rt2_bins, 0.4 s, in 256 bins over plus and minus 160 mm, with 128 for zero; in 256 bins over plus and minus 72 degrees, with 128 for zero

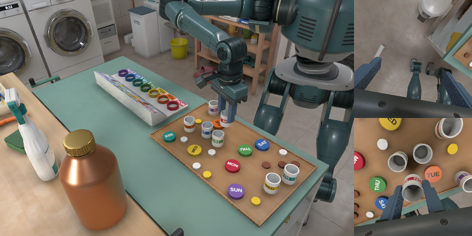R 407 -215 87, 0 0 -100, -57 -82 0, 35. L 446 243 234, 0 0 -100, 0 -100 0, 110. Base. Camera 1046 -31 596, -69 -38 -62, -45 89 -5

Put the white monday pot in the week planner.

0 107 48 137 127 127 136 180 128 128 128 128 128 128 0 128 128 128
